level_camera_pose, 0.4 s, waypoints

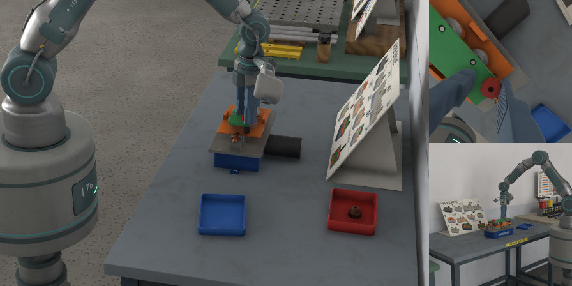R 105 798 1668, 0 100 0, 36 0 -93, 40. Base. Camera 941, 1 46 89, 100 -2 0
R526699667500600500536500407040 B500500500

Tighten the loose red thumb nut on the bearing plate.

R527699667500600500562500421040
